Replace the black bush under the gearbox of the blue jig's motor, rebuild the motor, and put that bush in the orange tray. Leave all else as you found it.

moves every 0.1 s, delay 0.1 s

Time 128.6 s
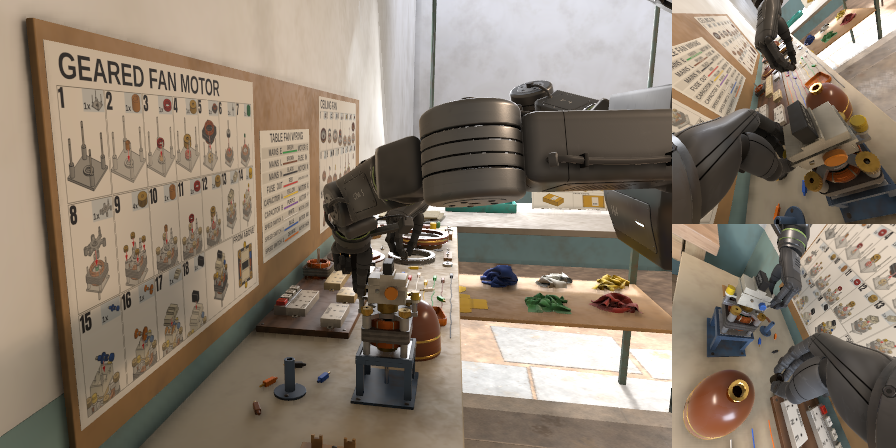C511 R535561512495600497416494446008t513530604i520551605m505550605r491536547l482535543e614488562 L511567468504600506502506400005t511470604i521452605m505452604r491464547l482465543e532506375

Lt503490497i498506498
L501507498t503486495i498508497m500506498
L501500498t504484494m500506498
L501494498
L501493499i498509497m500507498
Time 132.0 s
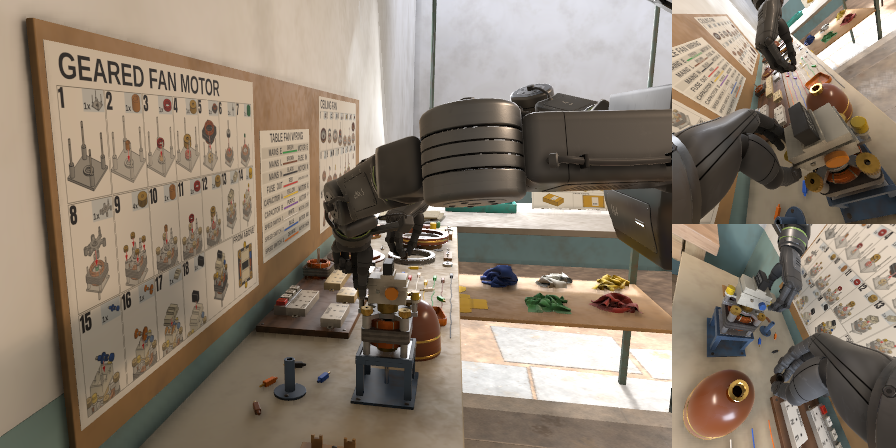C511 R535561512495600497416494446008t512530604i520551605m505550604r491536547l482535543e615490562 L511567468504600506502506400031t512483604i520440605m506439605r492466554l482467548e533506375

Ll500500501
L500494499
L500487499
L499477496e501489496
L498469491e502482492
L499465479
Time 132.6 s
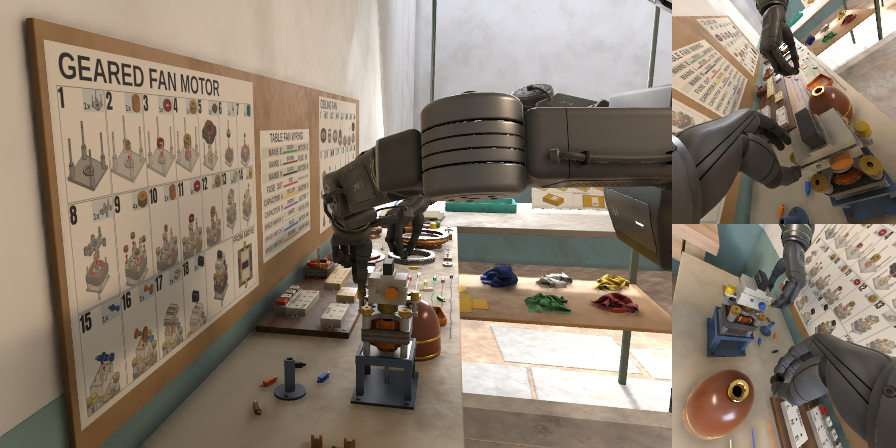C511 R535561512495600497416494446008t512530604i520551605m505550604r491536547l482535543e615490562 L510563468504600506502506400030t513482604i520439605m506439605r492466555l482467550e533505374

L499463463
L500464450
L501465442
L501465440e519490451
L502467442e521490454
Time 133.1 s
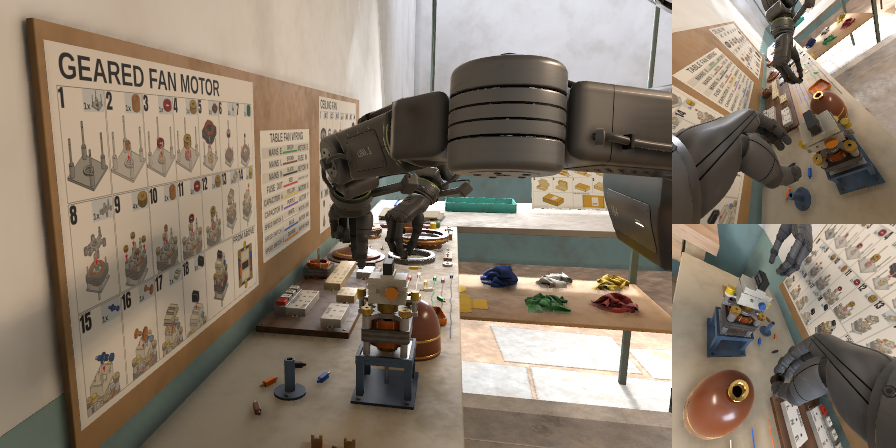C511 R535561512495600497416494446008t512530604i520551605m505550604r491536547l482535543e615490562 L510549453504600507502506400030t513482604i520439605m506439605r492466555l482467550e536498362

L501471450
L502477460
L501484473
hold
hold
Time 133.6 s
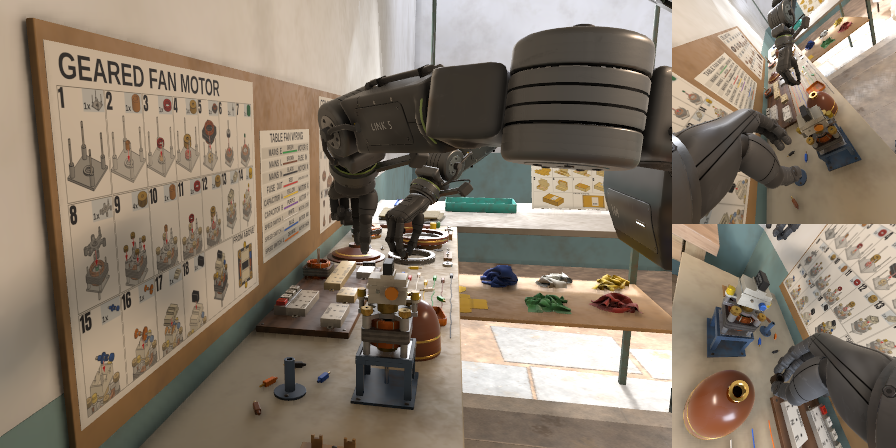C511 R535561512495600497416494446008t512530604i520551605m505550604r491536547l482535543e615490562 L510540437504600507502507400030t513482604i520439605m506439605r492466555l482467550e543495347

hold
hold
R502500500
R504503505500502500500
R508508513500505500500e514517506
R513516525499509500500e529531510
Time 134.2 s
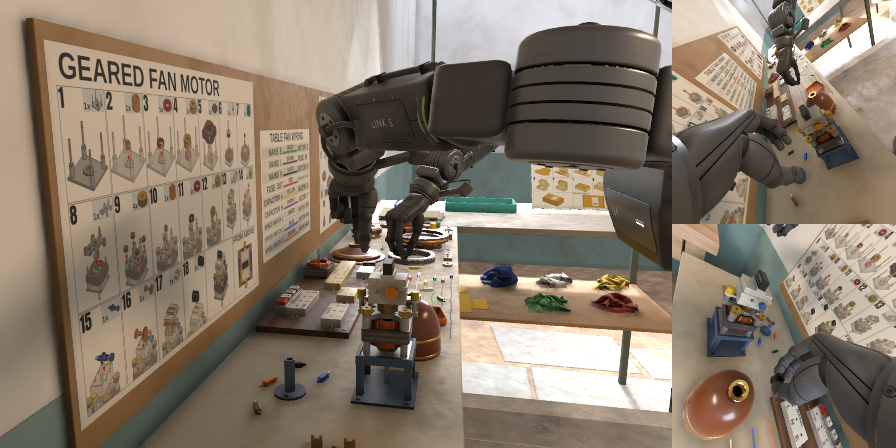C511 R535562512495600497416494446008t512530604i520551605m505550604r491536547l482535543e615490563 L510539436504600506502506400030t513482604i520439605m506439605r492466555l482467550e544495346

R518523536499514500500e537540510
R521528542500519501500e542538508
R522529544501522501500e540531505
R521528541501523500500e535524501
R519527538501523500500
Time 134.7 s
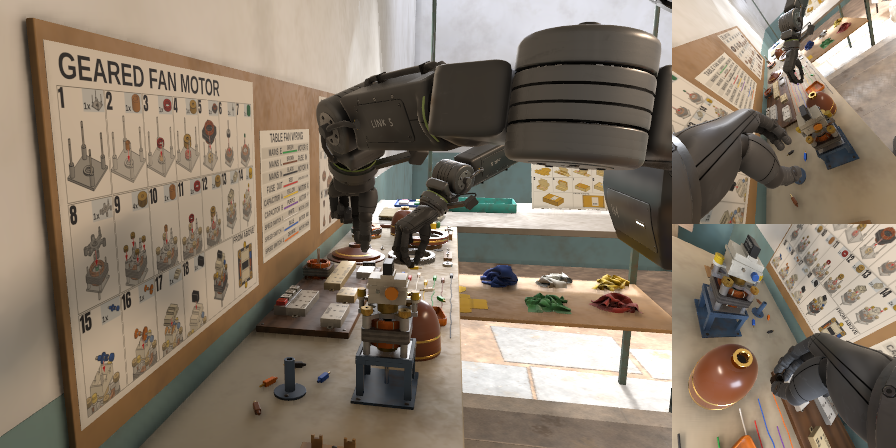C511 R541570525494600497407494463008t512530604i520551605m505550604r491536547l482535543e628503566 L510539436504600506502506400030t513482604i520439605m506439605r492466555l482467550e544495346

R518528537500523500500
R518530537500523500500
R519535538500523500500
R519539537501521500500
R515537530501517500500
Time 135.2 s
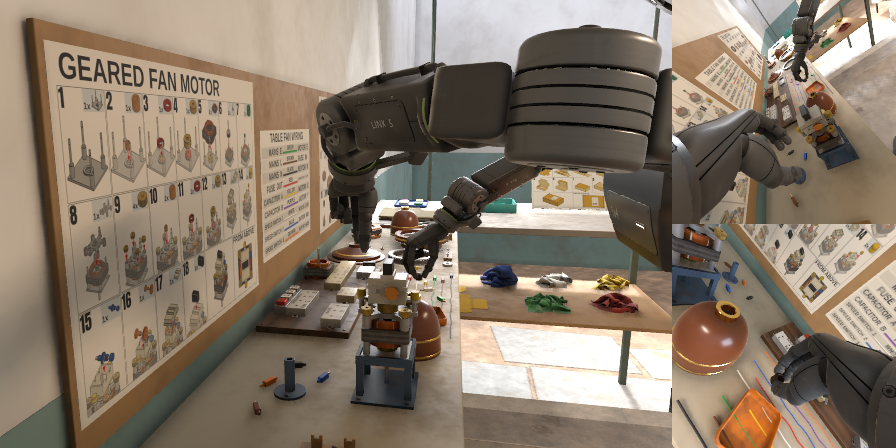C511 R548582540494600499400494493008t512530604i520551605m505550604r491536547l482535543e639509565 L510539436504600506502506400030t513482604i520439605m506439605r492466555l482467550e544496346

R510531520501512500500
R506520510
Rt502507498i499495498
hold
hold
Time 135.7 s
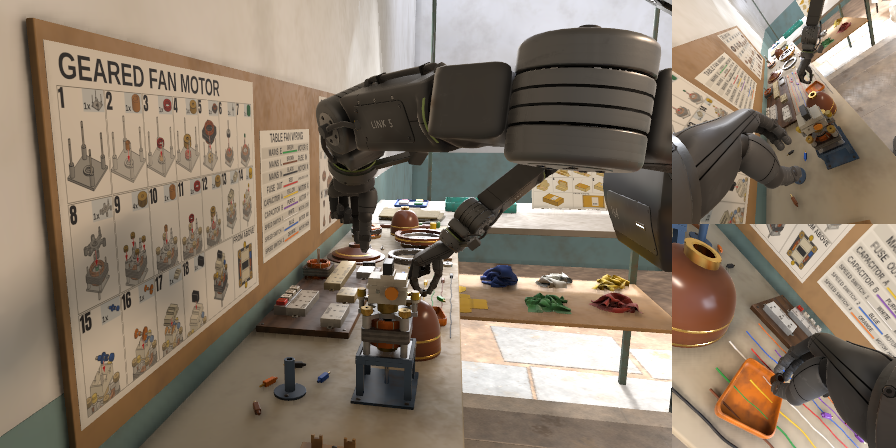C511 R552593548494600501401494509008t512530604i519550605m505550604r491536547l482535543e638510565 L510539436504600506502506400030t513482604i520439605m506439605r492466555l482467550e544496346

hold
hold
hold
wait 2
R503507499
R505515498
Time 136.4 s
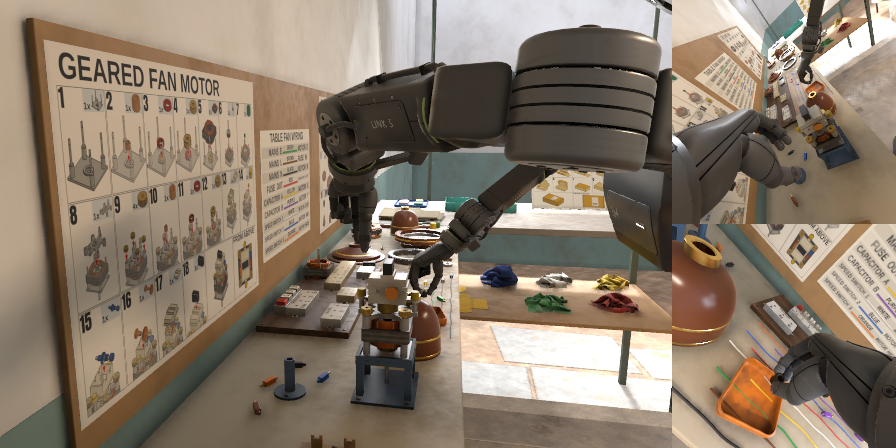C511 R552593548494600501401494509008t513529604i519550605m505550604r491536547l482535543e638510565 L510539436504600506502506400030t513482604i520439605m506439605r492466555l482467550e544496346

R505520498
R504520499e489504499
R502518499e491507499
R501517499e494512499 Le499501500
R501517499e497515498
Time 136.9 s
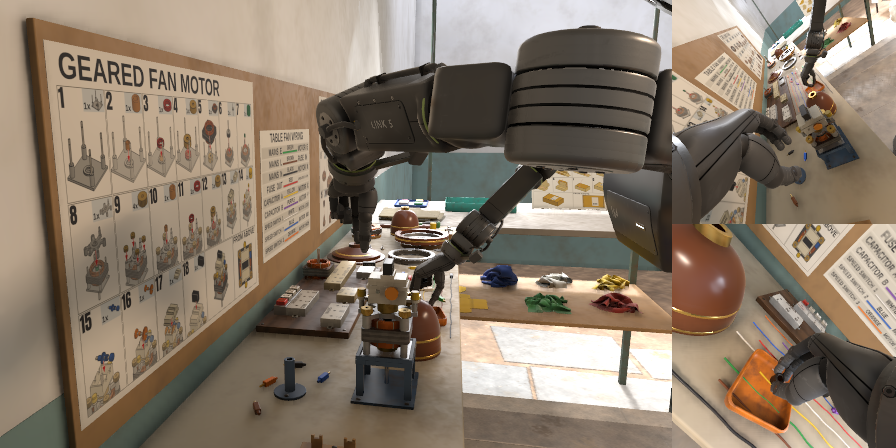C511 R553601548494600501401494509008t513529604i519550605m505550604r491536547l482535543e634511565 L510539436504600506502506400030t513482604i520439605m506439605r492466555l482467550e544496346

R501517498e499517498
R502516499e503519497
R502511500e504515498
R502506500
hold
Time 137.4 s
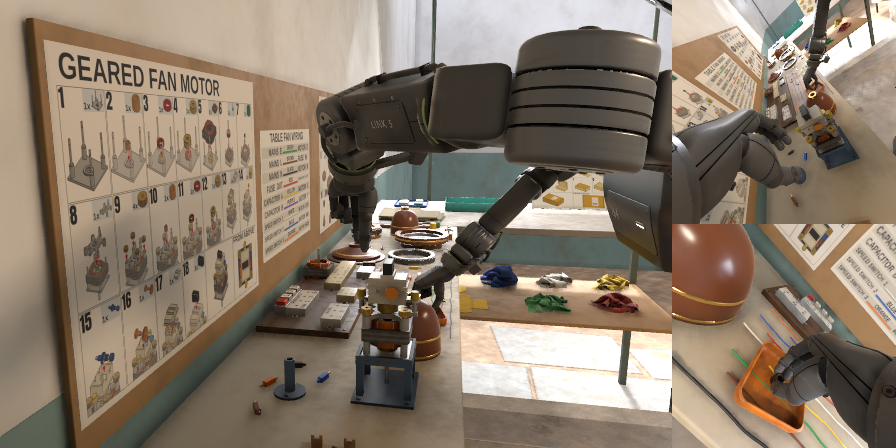C511 R553607548494600501401494509008t513529604i519550605m505550604r491536547l482535543e634517565 L510539436504600506502506400030t513482604i520439605m506439605r492466555l482467550e544496346

Rt500507498
hold
hold
Rt500506499i500497500m500498500
Rt500502500i500499500m500499500
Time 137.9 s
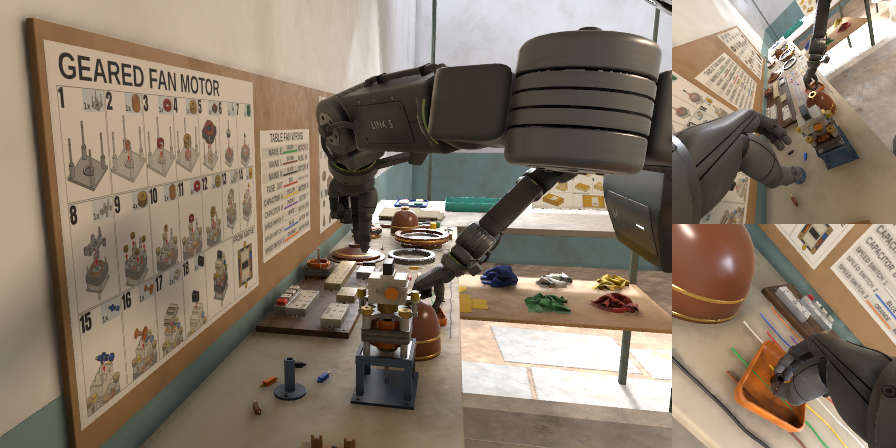C511 R553607548494600501401494509008t512529604i519550605m505550604r491536547l482535543e635518565 L510539436504600506502506400030t513482604i520439605m506439605r492466555l482467550e544496346

Rt500499500i500501500m500501500
hold
Rt501498500i500502500m500502500
Rt501498500i500503500m500503500
Rt500494500i500506500m500506500r500499501l500500501
